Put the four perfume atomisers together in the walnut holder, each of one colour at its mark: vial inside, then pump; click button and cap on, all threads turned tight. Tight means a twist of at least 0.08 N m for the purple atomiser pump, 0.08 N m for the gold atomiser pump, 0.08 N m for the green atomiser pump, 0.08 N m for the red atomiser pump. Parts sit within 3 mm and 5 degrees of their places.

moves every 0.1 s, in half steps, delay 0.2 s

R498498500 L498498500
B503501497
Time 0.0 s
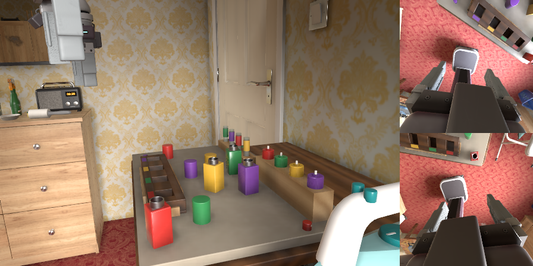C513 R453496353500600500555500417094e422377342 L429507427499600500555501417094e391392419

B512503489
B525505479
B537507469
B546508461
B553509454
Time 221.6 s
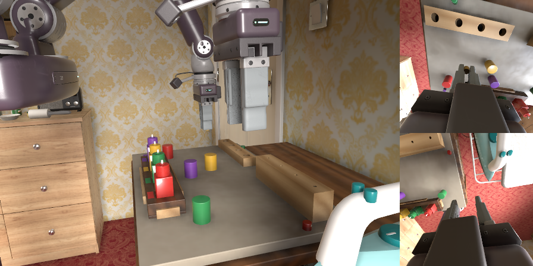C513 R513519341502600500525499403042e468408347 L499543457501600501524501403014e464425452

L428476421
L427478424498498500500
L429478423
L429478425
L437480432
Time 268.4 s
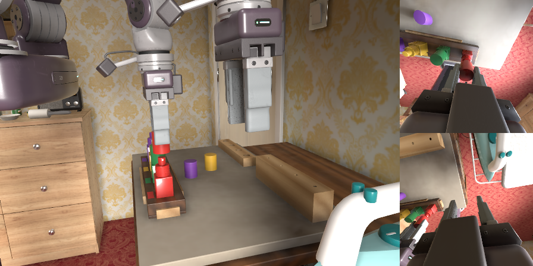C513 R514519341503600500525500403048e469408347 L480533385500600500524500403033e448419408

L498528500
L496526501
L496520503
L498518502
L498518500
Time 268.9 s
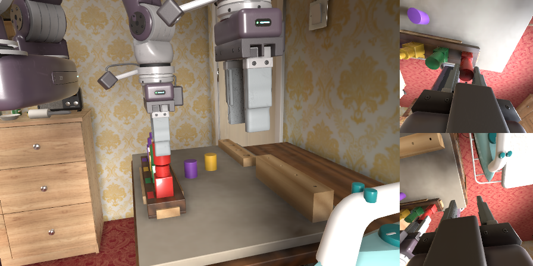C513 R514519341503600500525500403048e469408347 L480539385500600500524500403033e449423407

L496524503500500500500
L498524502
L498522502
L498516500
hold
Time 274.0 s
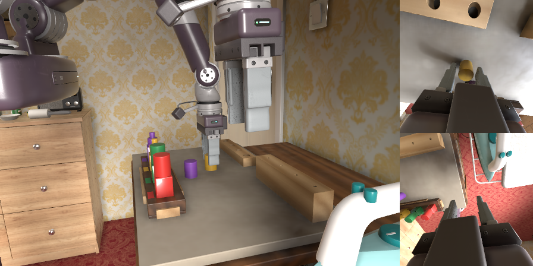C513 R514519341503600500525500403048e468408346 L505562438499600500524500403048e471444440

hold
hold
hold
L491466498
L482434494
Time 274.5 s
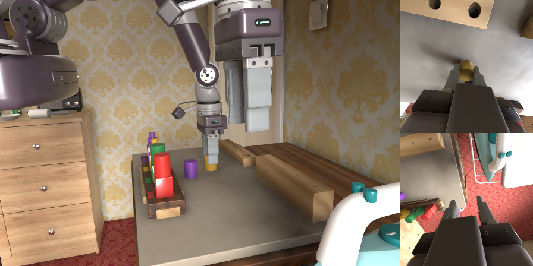C513 R514519341503600500525500403048e469408346 L505562438499600500524500403032e471444440

L462420485
L440424478
L424428471
L415432467
L411432464
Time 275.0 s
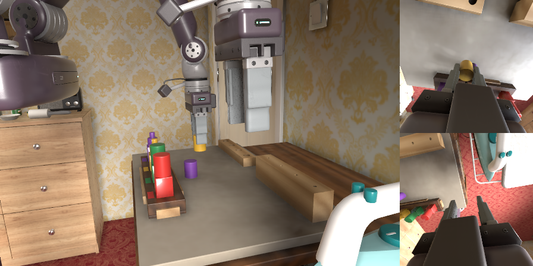C513 R514519341502600500525500403048e469408346 L494544433501600500524500403032e461424437

L411436464
L418450468498500502500
L427470474
L454500483
L480522494
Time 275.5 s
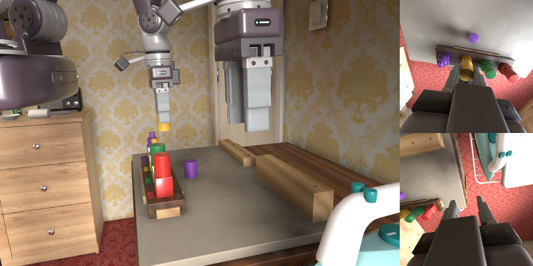C513 R514519341502600500525500403048e469408346 L474530425501600500524500403032e447410432

L494520499
L496508501
hold
hold
hold
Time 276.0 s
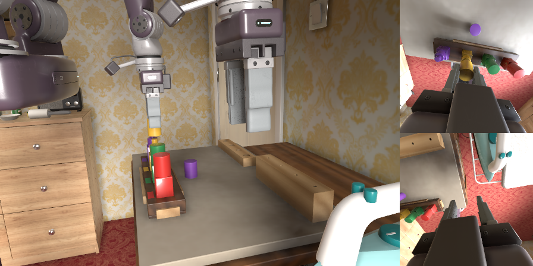C513 R514519341502600500525500403048e469408347 L470533424499600500524500403032e446411430

hold
L500514500
L498526500
L498528500
L498522500
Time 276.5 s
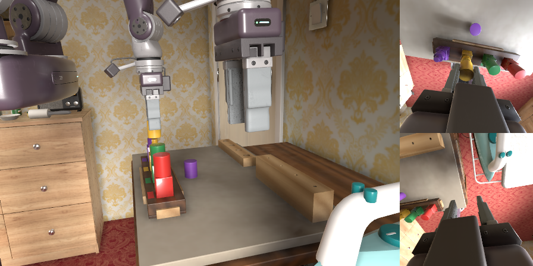C513 R514519341503600500525500403048e469408346 L470536423499600500524500403032e448413430

L496520503
L496520503
L498520500
L498522500
L498522500
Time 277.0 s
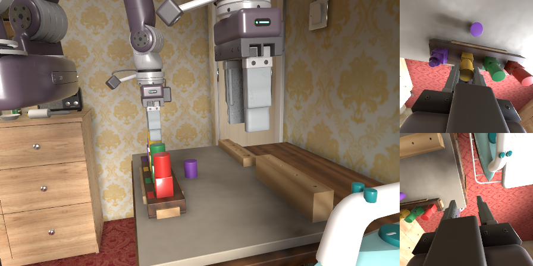C513 R514519341503600500525500403048e469408346 L470542424499600500524500403033e451417429

L496522503
L496514503
L498512502
L498500502
L498490502
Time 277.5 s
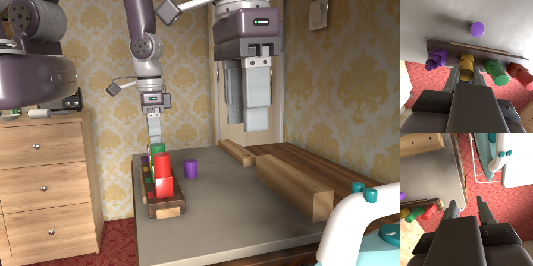C513 R513519341503600500525500403048e469408346 L470545423500600500524500403032e454420428

L498488500
L498490500
hold
hold
hold
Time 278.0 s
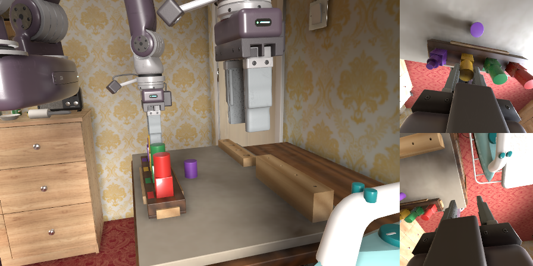C513 R514519341503600500525500403048e469408347 L470543423499600500524500403032e453419428

L498506500
L498512500
hold
L498502502500500498516
hold
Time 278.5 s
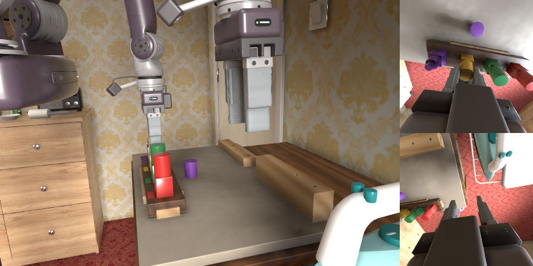C513 R514519341503600500525500403048e469408346 L470545423499600500524500403032e453420428

L498500500500500500500
hold
L498492500
L498462502
L507434503
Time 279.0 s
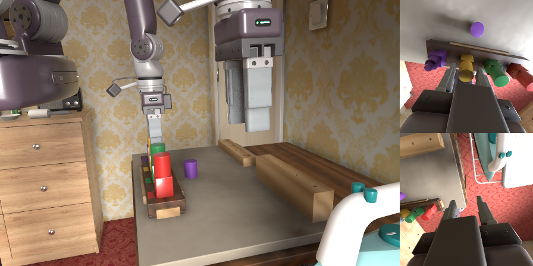C513 R514519341503600500525500403048e469408347 L470545423500600500524500403048e453420428

L540444506
L576472511
L593512513
L588544510
L557566506
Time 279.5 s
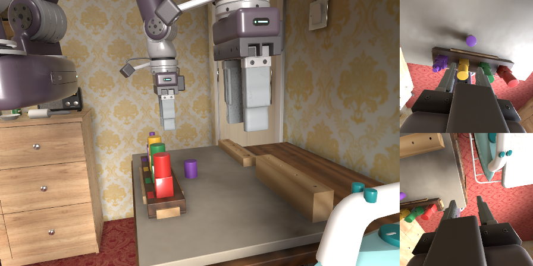C513 R514519341503600500525500403048e469408346 L481535425500600500524500403048e451414431

L521574504
L500562502
L496546503
L498524500
hold
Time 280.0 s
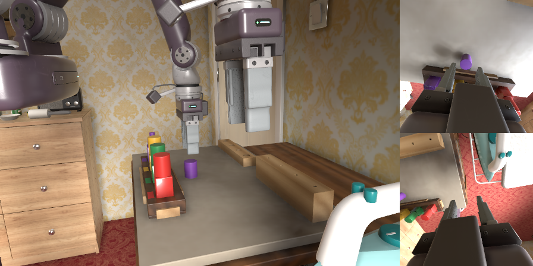C513 R514519341503600500525500403048e468408346 L492551426499600500524500403048e463430431

hold
L496498503
L496502503
L496520503
L496538503
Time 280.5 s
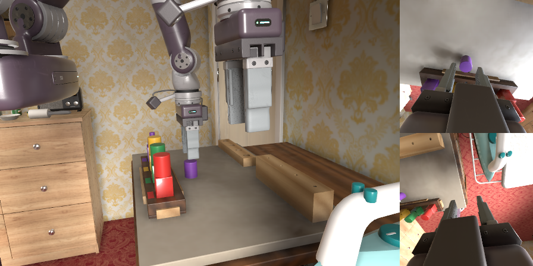C513 R514519341503600500525500403048e469408346 L492554426500600500524500403048e464432431

L496540501
L498530500
L498516500
hold
hold
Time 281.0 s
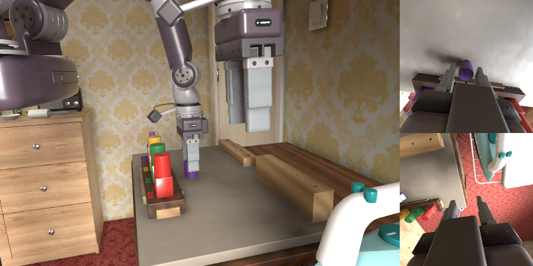C513 R514519341503600500525500403048e469408346 L491562426499600500524500403048e467439430

L498498500500500500460
L498498502500500500460
L498498502500500500468
hold
hold
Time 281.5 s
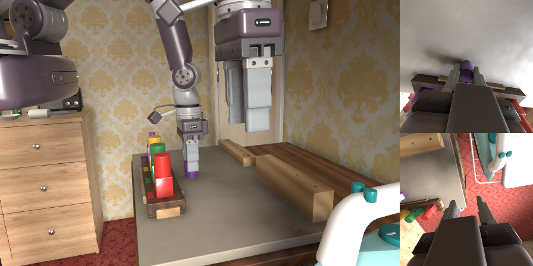C513 R514519341503600500525500403048e469408346 L492562426499600500524500403033e467440430

hold
L498470500
L496442501
L489426506
L478426513500500500500
L458430525
L440438537
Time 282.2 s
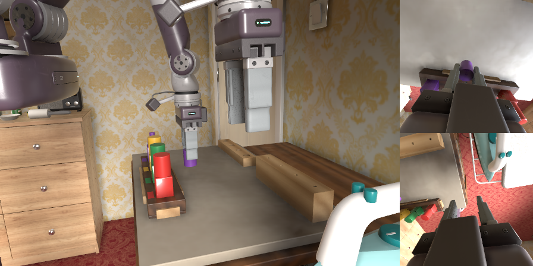C513 R514519341502600500525500403048e469408346 L490550427500600500524500403033e462427432

L432442545
L430442545
L430442545
L433448543
L448472534
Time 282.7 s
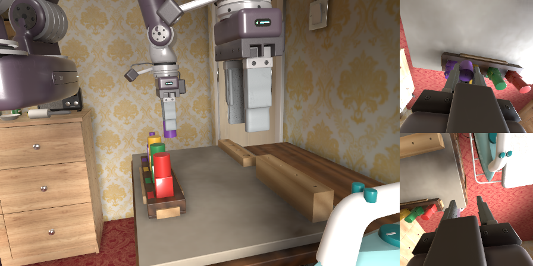C513 R514519341502600500525500403048e469408346 L475534437501600500524499403033e447410440

L464498522
L480518512
L493524504
L498516500
hold
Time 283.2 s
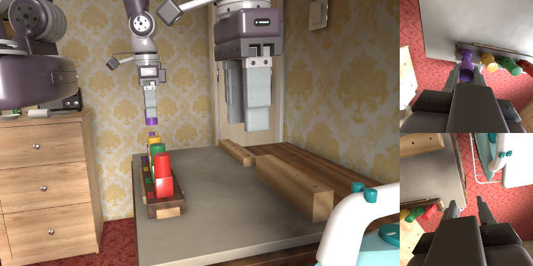C513 R514519341503600500525500403048e469408347 L465532443499600500524500403033e445409443

hold
hold
hold
hold
L498514500
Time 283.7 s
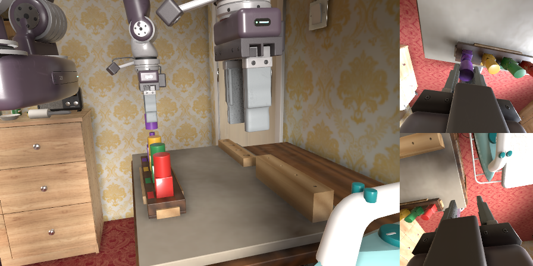C513 R514519341503600500525500403048e469408346 L465533443500600500524500403033e445409443

L498528500
L498530500
L498524500
L496520501
L498518500
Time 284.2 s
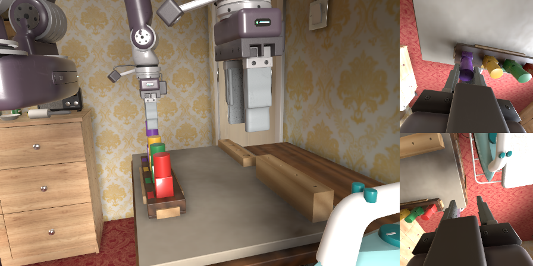C513 R514519341503600500525500403048e469408346 L465538443499600500524500403033e448413443

L498518500
L498522500
L498524500
L498522500
hold
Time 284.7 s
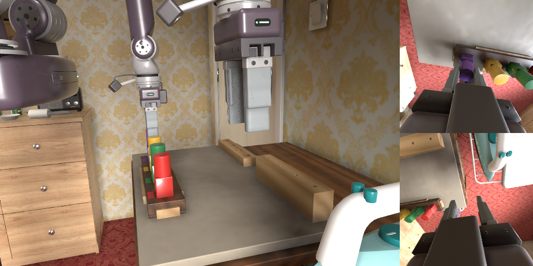C513 R514519341503600500525500403048e469408347 L465544443499600500524500403033e452418443

hold
Re502500500 L498500502e488502501
L498490502e482492500
L498488502e488492501
hold
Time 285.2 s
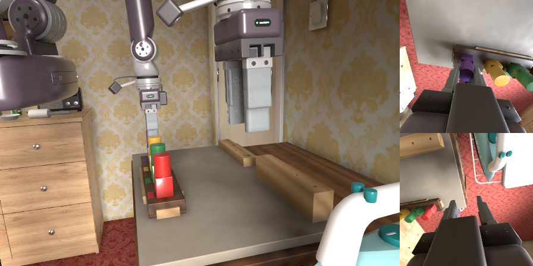C513 R514519341502600500525500403048e469408346 L465544443499600500524500403033e451419443

hold
L498496500
hold
hold
L498504500
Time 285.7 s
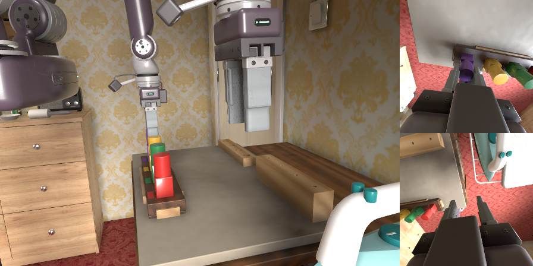C513 R514519341503600500525500403048e469408346 L465544443500600500524500403033e451418443

L498510500
hold
L498502500500500500516
hold
hold
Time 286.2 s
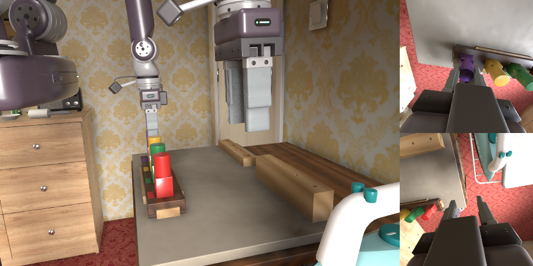C513 R514519341503600500525500403048e469408346 L465545443499600500524500403033e452419443

hold
L498494502
L498468502
L499440506
L506430529
L516432556
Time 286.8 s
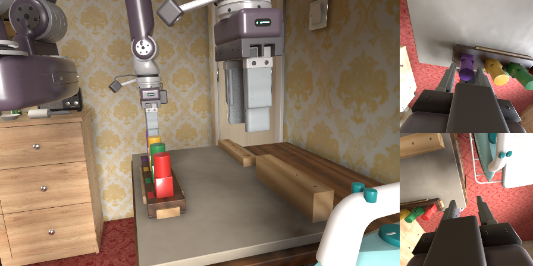C513 R514519341502600500525500403048e469408346 L465542443499600500524500403049e450417443

L524438573
L525444579
L524452573
L520458563
L515466550
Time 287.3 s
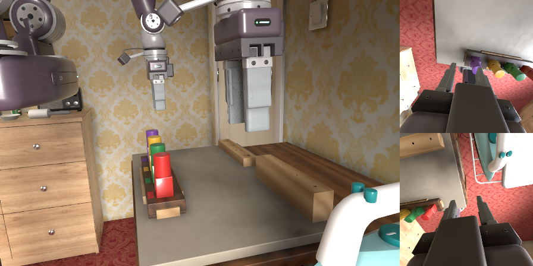C513 R514519341502600500525500403048e469408346 L471524459500600499524499403049e439405453

L510474537
L504486520
L500496508502500500500
hold
hold
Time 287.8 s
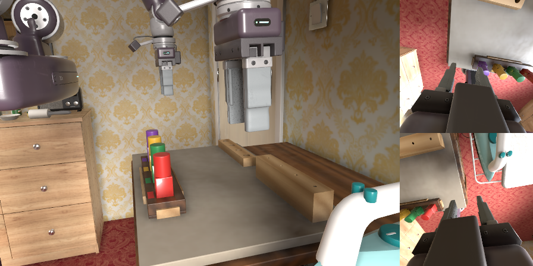C513 R514519341503600500525500403048e469408346 L474518468500600499524499403049e437403456

L498498498
hold
L498498498
L498498498
hold
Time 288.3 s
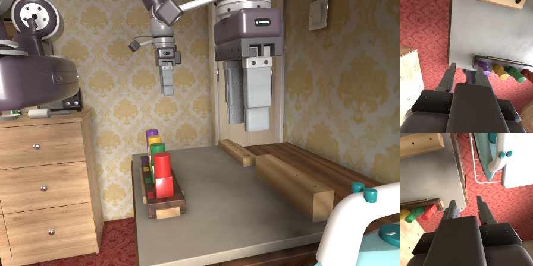C513 R514519341503600500525500403048e469408346 L474518468500600500524500403049e437403456

hold
hold
hold
hold
hold
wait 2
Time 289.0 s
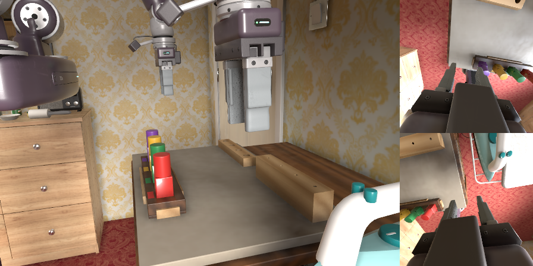C513 R514519341503600500525500403048e469408346 L474518468500600500524500403049e437403456

hold
hold
hold
hold
hold
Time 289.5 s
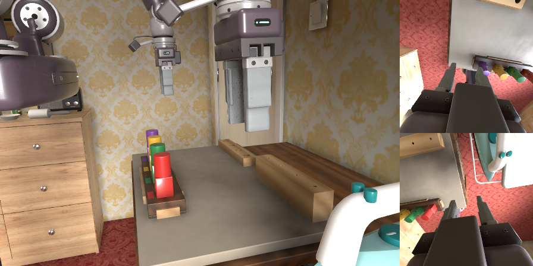C513 R514519341503600500525500403048e469408346 L474518468500600500524500403049e437403456

hold
hold
hold
hold
hold
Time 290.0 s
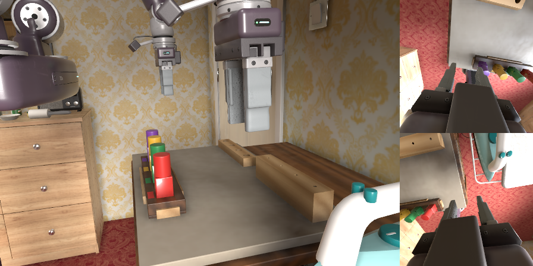C513 R514519341503600500525500403048e469408346 L474518468500600500524500403049e437403456

done
